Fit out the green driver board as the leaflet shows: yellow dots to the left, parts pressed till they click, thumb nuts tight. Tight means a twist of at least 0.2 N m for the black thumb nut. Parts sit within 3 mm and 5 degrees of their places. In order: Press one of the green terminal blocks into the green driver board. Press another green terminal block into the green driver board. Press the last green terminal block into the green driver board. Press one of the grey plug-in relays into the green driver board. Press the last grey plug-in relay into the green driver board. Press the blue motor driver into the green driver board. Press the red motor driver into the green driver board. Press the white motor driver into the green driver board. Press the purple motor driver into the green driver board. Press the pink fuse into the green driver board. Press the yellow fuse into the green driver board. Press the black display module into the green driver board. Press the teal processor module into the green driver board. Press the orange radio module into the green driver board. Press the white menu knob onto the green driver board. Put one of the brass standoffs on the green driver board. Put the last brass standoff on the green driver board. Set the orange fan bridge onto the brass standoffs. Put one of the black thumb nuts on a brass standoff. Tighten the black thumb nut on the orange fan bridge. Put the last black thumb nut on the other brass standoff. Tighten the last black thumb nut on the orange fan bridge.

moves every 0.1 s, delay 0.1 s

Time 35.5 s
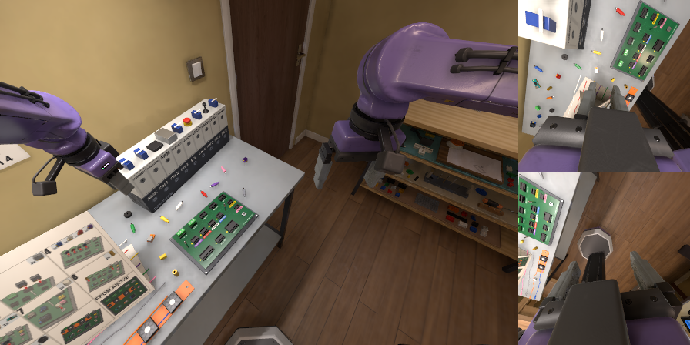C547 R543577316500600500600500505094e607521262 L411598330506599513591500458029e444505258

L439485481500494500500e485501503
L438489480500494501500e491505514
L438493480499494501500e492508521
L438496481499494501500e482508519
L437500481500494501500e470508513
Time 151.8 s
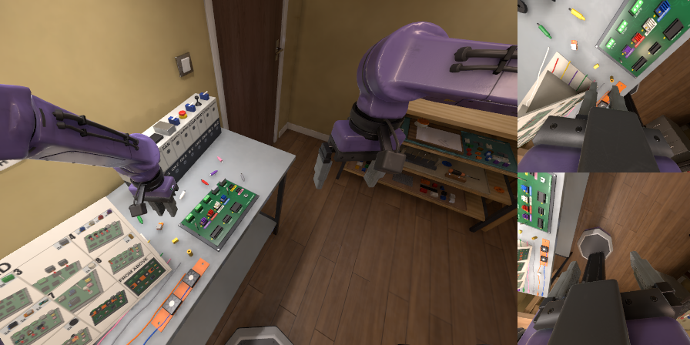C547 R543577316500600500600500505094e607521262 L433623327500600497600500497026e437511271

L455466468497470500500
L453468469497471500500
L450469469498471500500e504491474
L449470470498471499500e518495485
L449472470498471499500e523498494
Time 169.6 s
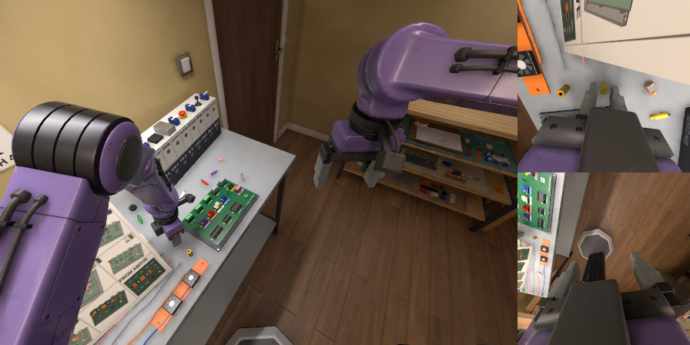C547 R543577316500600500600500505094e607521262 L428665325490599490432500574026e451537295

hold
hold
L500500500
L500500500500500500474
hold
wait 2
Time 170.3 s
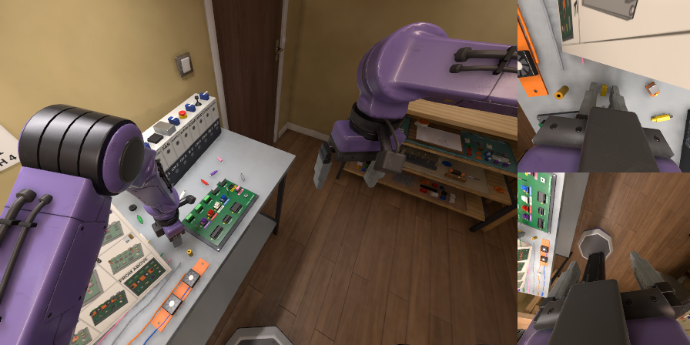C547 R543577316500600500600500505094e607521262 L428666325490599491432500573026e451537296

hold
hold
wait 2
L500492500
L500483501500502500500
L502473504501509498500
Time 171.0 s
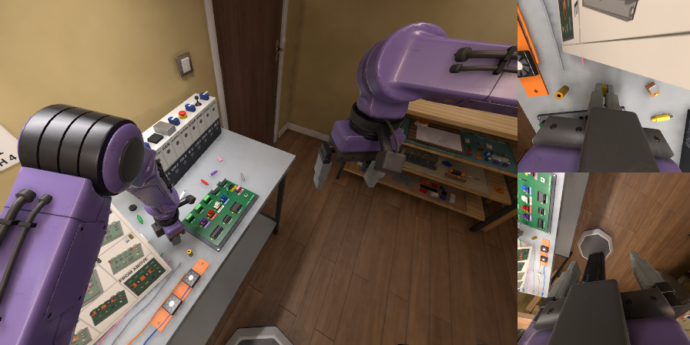C547 R543577316500600500600500505094e607521262 L428666325490599491432500573009e451537295

L504468507502519496500
L509469514502529494500
L513474520502535493500
L517480525502538495500
L519484526501539496500e485494497
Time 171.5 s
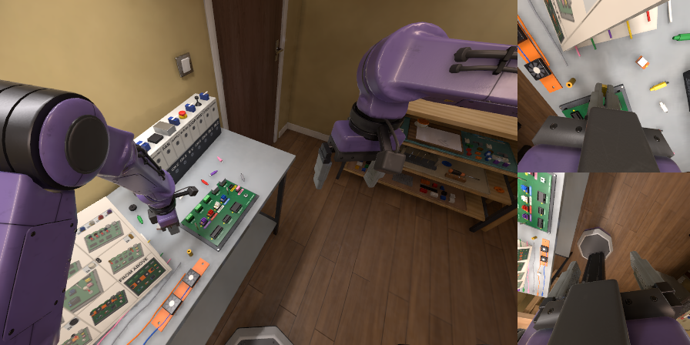C547 R543577316500600500600500505094e607521262 L431652330494600496460501592009e447527289

L522486528501539498500e488499500
L523488529500539498500
L523489529500539498500
L523491530500539499500
L523492530501539499500
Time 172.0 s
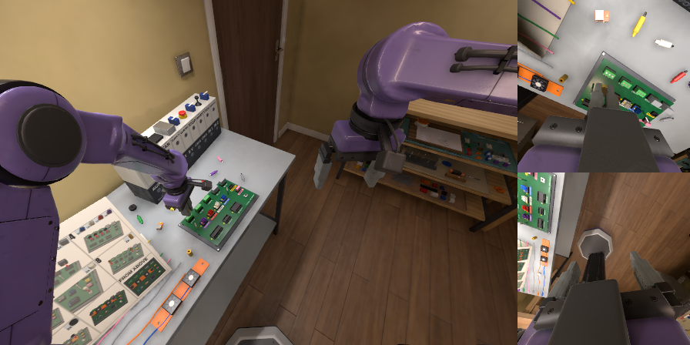C547 R543577316500600500600500505094e607521262 L441646343497600500523501597009e441526290

L524494530501540500500
L524494530501540500500
L523495531500539500500
L523496531501539500500
L523497531501539500500
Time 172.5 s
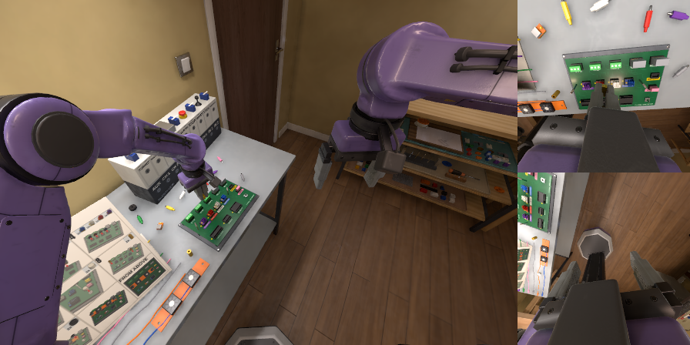C547 R543577316500600500600500505094e607521262 L452643357498600502577501564009e439533294

L523498531502539500500
L523500531503539500500
L523502530504539500500
L522505530505539500500
L521508529505539499500
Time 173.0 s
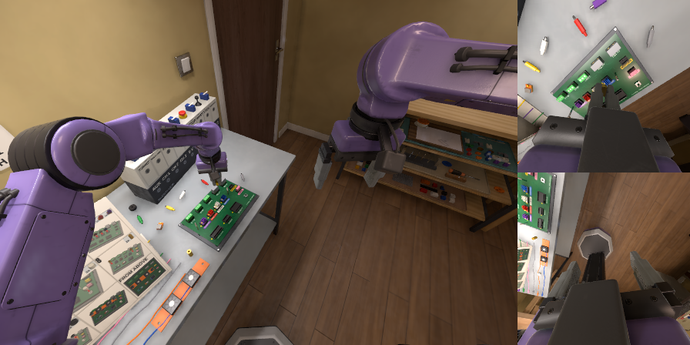C547 R543577316500600500600500505094e607521262 L463642372500600505600500505009e439545301

L520513526506538499500
L516524520506531498500
L510534512505523498500
L505534506503513499500
L503527502
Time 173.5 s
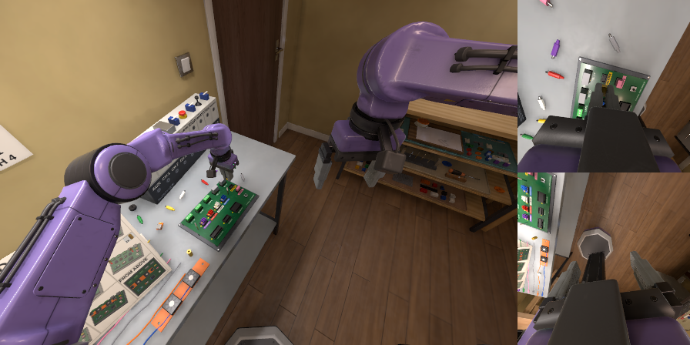C547 R543577316500600500600500505094e607521262 L471650382506599511588500453009e441560305

L501515500
hold
L500501499
hold
hold
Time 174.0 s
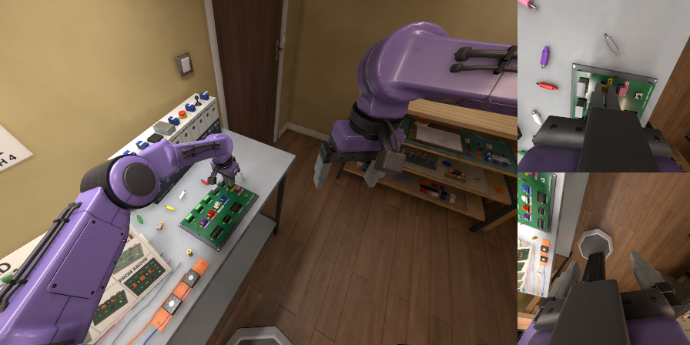C547 R543577316500600500600500505094e607521262 L471657383507599512586500449009e442566306

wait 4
L500501499
L500503499
L499504499
L500504499
L500504500
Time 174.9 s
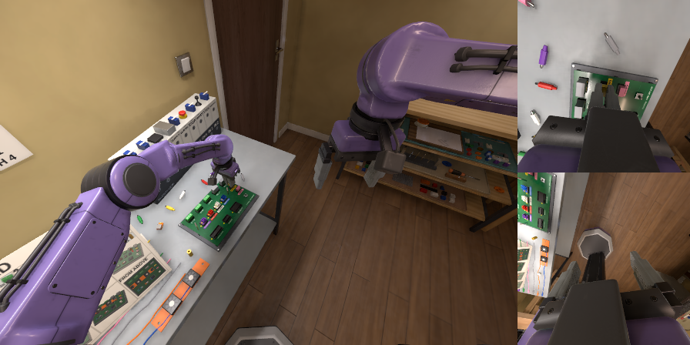C547 R543577316500600500600500505094e607521262 L471658383507599512586500449009e442566306

L500505500
L500506500
L500508500
L500509500
L500509500
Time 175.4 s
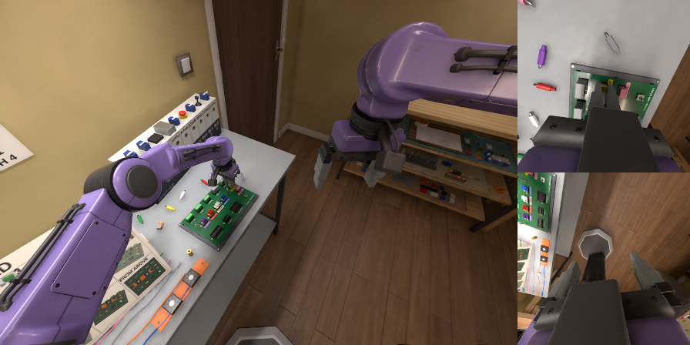C546 R543577316500600500600500505094e607521262 L471660383507599513586501449009e442567306

hold
hold
L500503499
L500501499
L500500499
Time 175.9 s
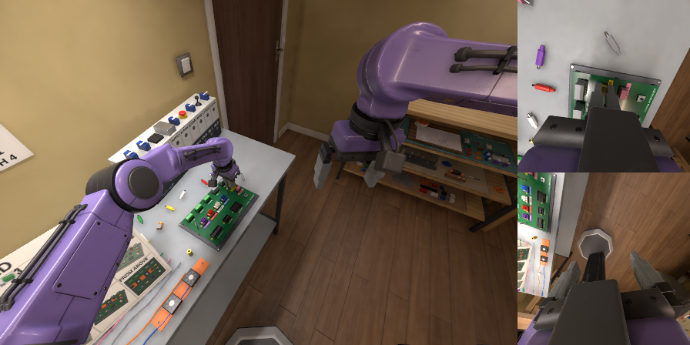C546 R543577316500600500600500505094e607521262 L471661383507599513586501449009e442568306

hold
L500499499
hold
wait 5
L500499500500500500515
L500499500500500500510
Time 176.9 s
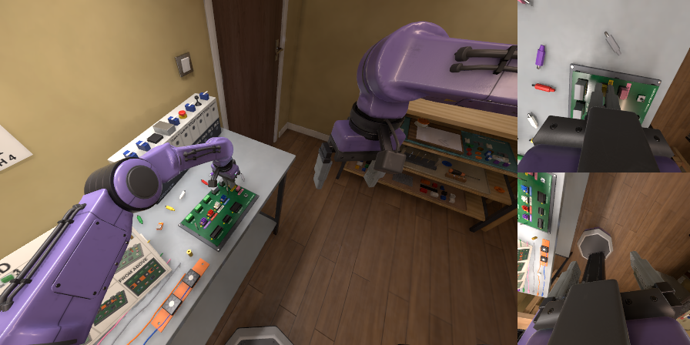C547 R543577316500600500600500505094e607521262 L471661383507599512586500449014e442567306

hold
hold
L500496500
L500487500
L498474499500498500500e493481499
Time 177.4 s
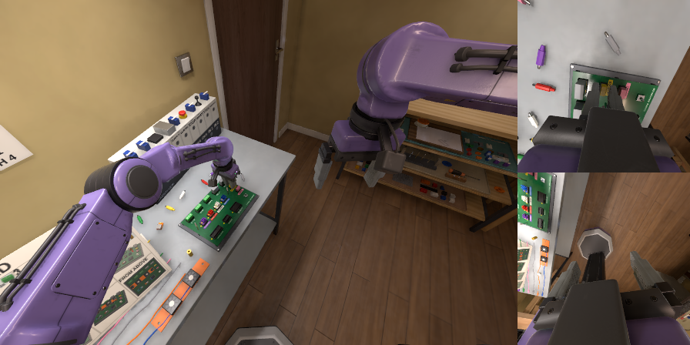C547 R543577316500600500600500505094e607521262 L471660383507599512586500449019e442567306

L497462498500496500500
L489456494499491500525
L477456487498487500500
L463462481498482500500
L454470475498480500500
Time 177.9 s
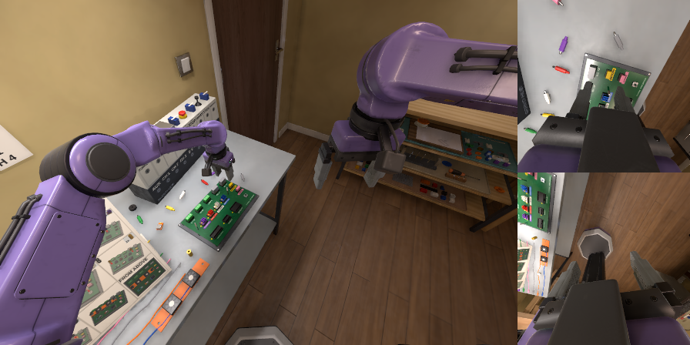C547 R543577316500600500600500505094e607521262 L466642380505599512592500460044e437553303

L448478472498478500500
L445482471498476500500
L445485471498474500500e474469477
L444486471498474500500
L444488472499473500500
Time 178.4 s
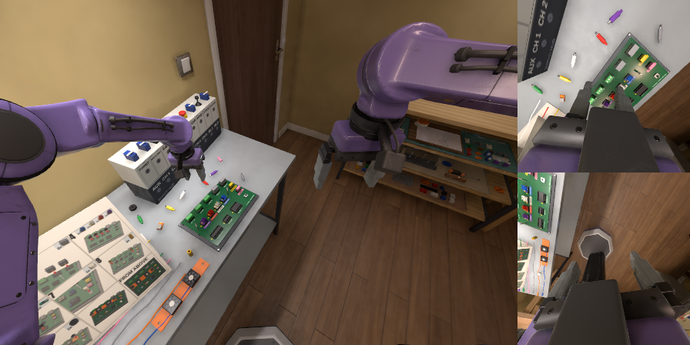C547 R543577316500600500600500505094e607521262 L442632367501599512600499496044e425534294

L443489472499473500500
L442490472500473500500
L442491472500473500500
L442492472501472500500
L443493471501472501500
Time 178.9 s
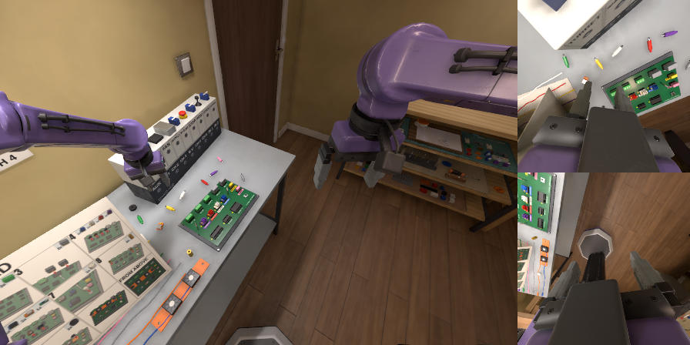C547 R543577316500600500600500505094e607521262 L416628355497599512592498538044e416523282

L443493469501473501500e488488477
L444494467501473501500e489489477
L445494465501473501500e491490478
L446495464501472501500e494490481
L447495463501472501500e494491482
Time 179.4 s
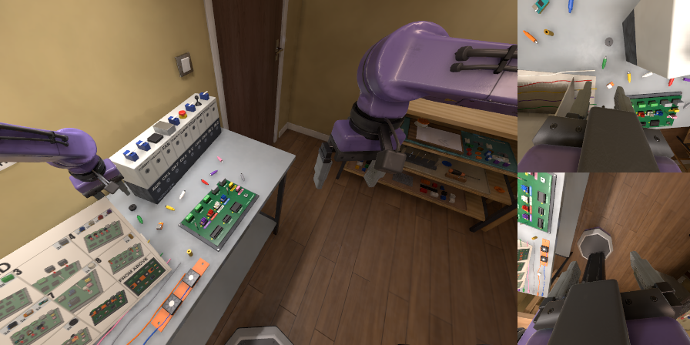C547 R543577316500600500600500505094e607521262 L390624340491599512567497574044e410517271

L448496462500472500500
L449497461499473500500
L450499460499472499500
L450501460499473498500
L450502460500473498500
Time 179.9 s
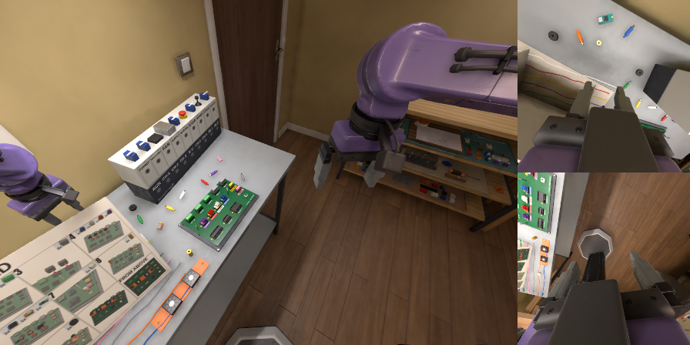C547 R543577316500600500600500505094e607521262 L366623322488599507528497596044e407515263

L450505461500473498500
L451507461500473499500e481509492
L451510461499473499500
L451511462499474500500
L451513462499474500500
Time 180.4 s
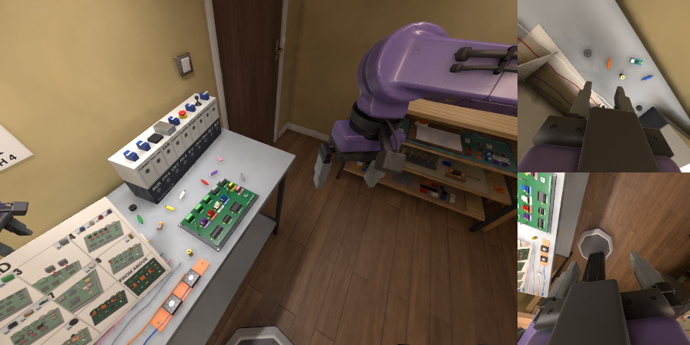C547 R543577316500600500600500505094e607521262 L343626304490599502485496599044e398518259

L452515462500475501500
L452518463500475502500
L452520464500475502500
L452522465500476502500
L453523465500477502500
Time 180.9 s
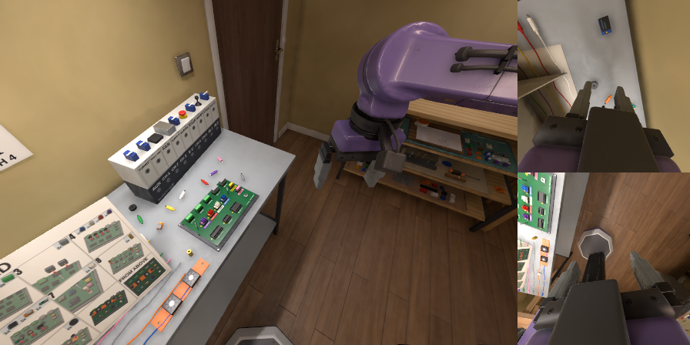C547 R543577316500600500600500505094e607521262 L320634286489599497446496584044e388527259

L454526466499478503500
L456530468499479503500
L462535473499481503500
L471539480499483503500e480543496
L482537488499487503500
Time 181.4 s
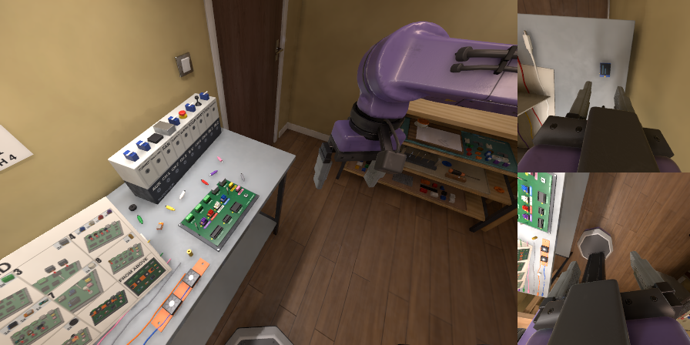C547 R543577316500600500600500505094e607521262 L301648272488599491421496561044e376545258

L490531494500491502500
L496521498500495502500
hold
L501503500
hold
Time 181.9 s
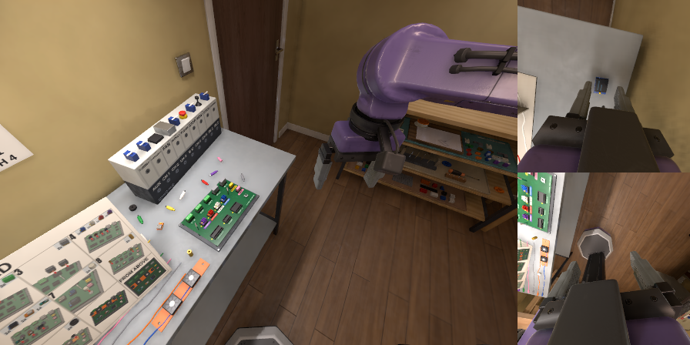C547 R543577316500600500600500505094e607521262 L297659269487599489415494552044e371557258

hold
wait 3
L500500501
L501500501
hold
hold
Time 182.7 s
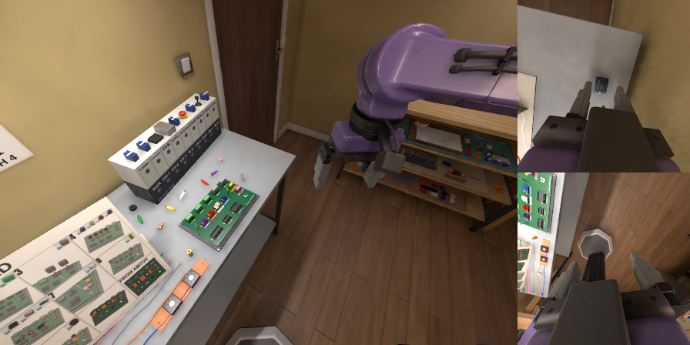C547 R543577316500600500600500505094e607521262 L297659269487599489415494552044e371557258

hold
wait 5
L501505501
L502510501
L502515501
L501516500
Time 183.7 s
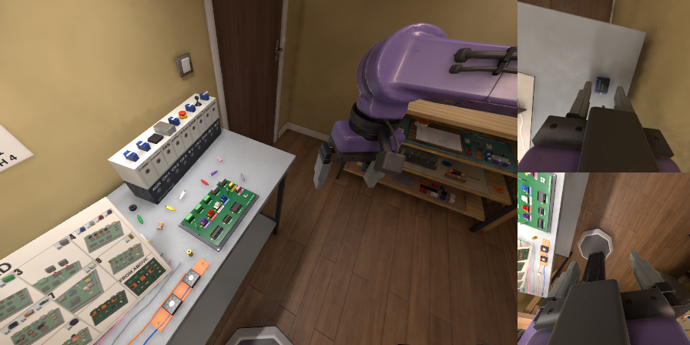C547 R543577316500600500600500505094e607521262 L297661270487599489415494552044e371558258

L500514500
L500509500501500500500
hold
L501501500
hold
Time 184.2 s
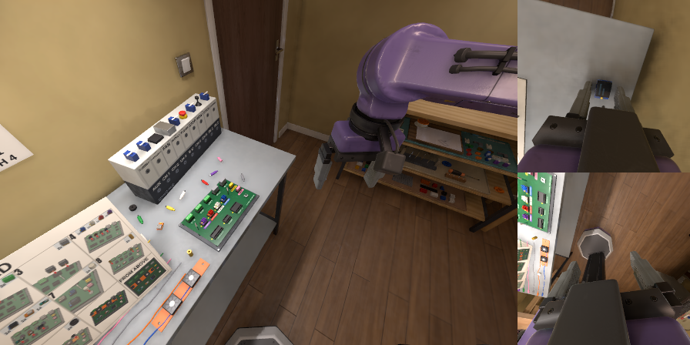C547 R543577316500600500600500505094e607521262 L298666270487599490415494552044e371562258

L500500500
hold
L500500500500500500460
L500500500500500500460
L500500500500501500474
hold
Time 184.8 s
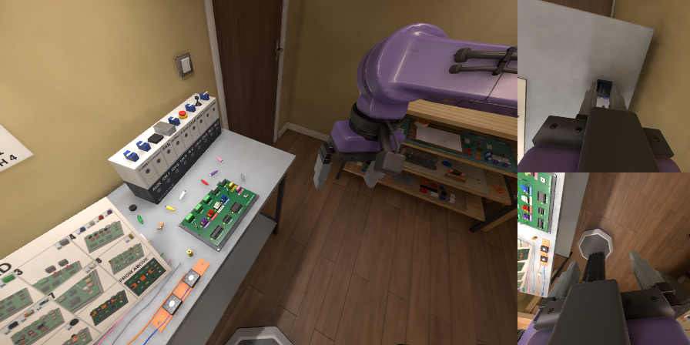C547 R543577316500600500600500505094e607521262 L298666270487599490415494552025e371562258

hold
hold
L500491500
L501480500
L503467503500503499500
